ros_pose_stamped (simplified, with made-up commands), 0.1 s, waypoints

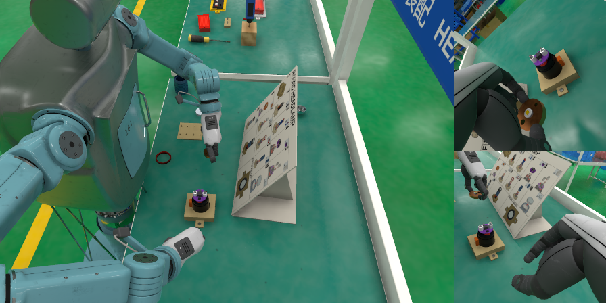R 301 -308 183, -27 39 -88, 83 56 0, 12, tips 16 28 124, 15 66 125, 6 43 74. L 343 33 103, 0 1 -100, -27 96 1, 22, tips 17 -21 107, 17 -72 108, 6 -44 63. Base. Camera 414 -670 904, -2 67 -75, 100 4 1
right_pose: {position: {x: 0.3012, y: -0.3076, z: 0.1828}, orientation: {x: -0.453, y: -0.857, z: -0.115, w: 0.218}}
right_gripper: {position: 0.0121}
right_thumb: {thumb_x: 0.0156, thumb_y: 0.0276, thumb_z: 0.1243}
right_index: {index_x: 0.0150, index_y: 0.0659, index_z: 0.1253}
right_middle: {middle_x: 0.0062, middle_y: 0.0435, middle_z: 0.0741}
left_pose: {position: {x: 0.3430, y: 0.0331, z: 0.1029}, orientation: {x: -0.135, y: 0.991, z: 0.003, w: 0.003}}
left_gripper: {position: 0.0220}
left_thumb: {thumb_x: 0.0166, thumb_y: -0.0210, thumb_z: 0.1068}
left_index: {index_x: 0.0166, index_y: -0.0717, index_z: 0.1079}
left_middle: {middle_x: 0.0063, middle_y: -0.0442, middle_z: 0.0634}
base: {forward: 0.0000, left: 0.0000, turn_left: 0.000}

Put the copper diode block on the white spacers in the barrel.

right_pose: {position: {x: 0.3010, y: -0.3072, z: 0.1831}, orientation: {x: -0.451, y: -0.859, z: -0.116, w: 0.212}}
right_gripper: {position: 0.0124}
right_thumb: {thumb_x: 0.0158, thumb_y: 0.0276, thumb_z: 0.1239}
right_index: {index_x: 0.0147, index_y: 0.0657, index_z: 0.1252}
right_middle: {middle_x: 0.0066, middle_y: 0.0440, middle_z: 0.0743}
left_pose: {position: {x: 0.3305, y: -0.0457, z: 0.1082}, orientation: {x: 0.033, y: 0.999, z: -0.001, w: -0.002}}
left_gripper: {position: 0.0078}
left_thumb: {thumb_x: 0.0172, thumb_y: -0.0297, thumb_z: 0.1043}
left_index: {index_x: 0.0177, index_y: -0.0631, index_z: 0.1052}
left_middle: {middle_x: 0.0064, middle_y: -0.0443, middle_z: 0.0634}
base: {forward: -0.0003, left: 0.0001, turn_left: 0.000}
